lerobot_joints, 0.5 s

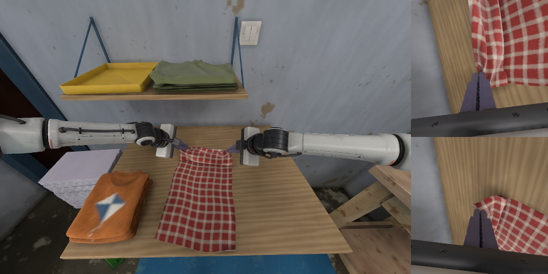R joints 88 44 -105 108 -133 48 -6, 585 -117 947, 61 27 -74, -79 10 -61, 2. L joints 94 34 -118 89 66 -29 -28, 637 103 916, 55 -35 -76, -79 10 -61, 3. Torso joints 406. Base. Head 0 40. Camera 155 0 1384, 77 0 -64, 0 -100 0
{"right_j1.pos": 88.3, "right_j2.pos": 43.5, "right_j3.pos": -104.7, "right_j4.pos": 107.7, "right_j5.pos": -132.8, "right_j6.pos": 47.6, "right_j7.pos": -6.1, "right_grip.pos": 1, "left_j1.pos": 94.2, "left_j2.pos": 33.9, "left_j3.pos": -117.9, "left_j4.pos": 89.0, "left_j5.pos": 65.5, "left_j6.pos": -28.9, "left_j7.pos": -28.3, "left_grip.pos": 2, "t1.pos": 405.6, "forward.pos": 0.0, "left.pos": 0.0, "turn_left.pos": 0.0, "pan.pos": -0.1, "tilt.pos": 40.1}

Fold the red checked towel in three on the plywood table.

{"right_j1.pos": 84.6, "right_j2.pos": 46.9, "right_j3.pos": -106.0, "right_j4.pos": 116.4, "right_j5.pos": -139.4, "right_j6.pos": 48.8, "right_j7.pos": 0.6, "right_grip.pos": 0, "left_j1.pos": 93.3, "left_j2.pos": 36.2, "left_j3.pos": -117.8, "left_j4.pos": 96.0, "left_j5.pos": 58.9, "left_j6.pos": -34.1, "left_j7.pos": -21.0, "left_grip.pos": 2, "t1.pos": 405.3, "forward.pos": 0.0, "left.pos": 0.0, "turn_left.pos": 0.0, "pan.pos": 0.0, "tilt.pos": 40.1}
